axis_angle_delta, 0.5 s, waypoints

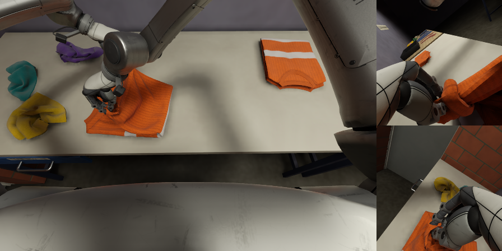R 417 268 989, -8 6 -100, 5 100 5, 0, tips 18 47 132, 28 58 135, 6 60 136, -12 53 131. L 635 251 989, -1 -18 -98, 7 98 -18, 1, tips 18 -47 131, 25 -64 136, 6 -65 136, -11 -58 132. Base. Head 0 62. Camera 121 3 1429, 46 0 -89, 0 -100 0

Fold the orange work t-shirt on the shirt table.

right position: 0.3 4.6 -5.1; rotation: 0.68 0.73 0.08 0.8; thumb: 0.3 2.7 -1.4; index: -0.6 -1.7 -0.8; middle: 0.0 -1.2 -0.6; ring: 0.0 0.0 0.0
left position: 0.3 4.7 -5.0; rotation: -0.97 0.04 0.22 2.4; gripper: 0.0; thumb: 0.2 -2.4 -1.2; index: -0.3 2.0 -0.8; middle: 0.0 1.1 -0.5; ring: 0.0 0.1 -0.1
base: 0.0 0.0 0.0
